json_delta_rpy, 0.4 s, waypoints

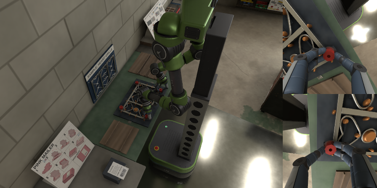R 221 -111 845, 7 1 -100, 98 19 7, 18, tips 0 -18 145, 12 18 146, -12 16 146. L 220 186 844, 5 -4 -100, -76 65 -7, 18, tips 0 17 145, 12 -17 146, -12 -19 146. Base. Camera -174 1029 2211, 29 -58 -76, -91 -42 -4

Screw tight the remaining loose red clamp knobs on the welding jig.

{"right": {"position": {"x": 0.2, "y": 3.2, "z": -0.1}, "rotation": {"roll": 0.4, "pitch": 0.4, "yaw": -59.1}, "grip": 0.02, "thumb": {"thumb_x": 0.0, "thumb_y": 27.8, "thumb_z": -13.4}, "index": {"index_x": 0.0, "index_y": -22.7, "index_z": -9.5}, "middle": {"middle_x": 0.0, "middle_y": -21.7, "middle_z": -9.5}}, "left": {"position": {"x": 2.7, "y": -0.1, "z": 0.8}, "rotation": {"roll": 0.3, "pitch": 0.2, "yaw": -59.1}, "grip": 0.03, "thumb": {"thumb_x": 0.0, "thumb_y": -28.5, "thumb_z": -14.7}, "index": {"index_x": 0.0, "index_y": 20.0, "index_z": -8.7}, "middle": {"middle_x": 0.0, "middle_y": 22.6, "middle_z": -9.5}}, "base": {"forward": 0.2, "left": 0.0, "turn_left": 0.0}}
